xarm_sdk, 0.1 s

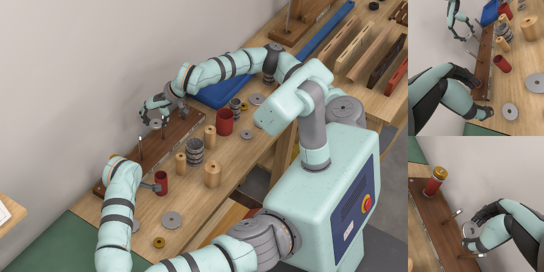R 594 -30 158, 0 -1 -100, 92 40 0, 34, tips 12 17 104, 18 64 105, 4 64 105. L 488 203 163, 0 0 -100, -64 77 0, 48, tips 13 -9 104, 18 -69 105, 3 -70 105. Base. Camera -168 884 1350, 38 -58 -72, -82 -57 3
right.set_servo_cartesian([594.5, -29.7, 157.5, -179.8, 0.2, 113.6])
right.set_gripper_position(363)
right.move_thumb(12.5, 17.3, 104.4)
right.move_index(17.7, 64.2, 105.2)
right.move_middle(3.7, 64.4, 105.4)
left.set_servo_cartesian([488.5, 203.0, 162.8, -180.0, -0.2, -140.2])
left.set_gripper_position(510)
left.move_thumb(12.9, -8.8, 104.3)
left.move_index(17.8, -69.5, 105.1)
left.move_middle(2.9, -70.0, 105.2)
base.move(0.0, 0.0, 0.0)

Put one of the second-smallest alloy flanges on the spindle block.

right.set_servo_cartesian([615.2, 7.8, 158.8, -180.1, 0.2, 112.7])
right.set_gripper_position(211)
right.move_thumb(12.7, 25.6, 103.1)
right.move_index(17.5, 58.9, 104.5)
right.move_middle(3.8, 61.0, 104.8)
left.set_gripper_position(514)
left.move_thumb(13.6, -8.6, 104.3)
left.move_index(17.9, -69.7, 105.1)
left.move_middle(2.9, -70.1, 105.2)
